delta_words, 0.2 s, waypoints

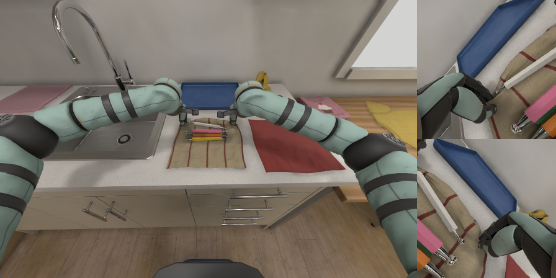R 98 372 429, 0 100 3, -1 -3 100, 0, tips 13 38 103, 16 47 105, 4 44 104. L -101 372 431, 0 100 -1, 0 -1 -100, 8, tips 14 -32 102, 18 -50 104, 3 -54 104. Base. Head 0 35. Camera 1293, 0 73 68, 100 0 0

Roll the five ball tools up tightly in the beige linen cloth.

R down 1t504525486i501481491m500492496 L down 2 near 1 tipaway 0 close 8t502483493i500512496m500507498 B500500500
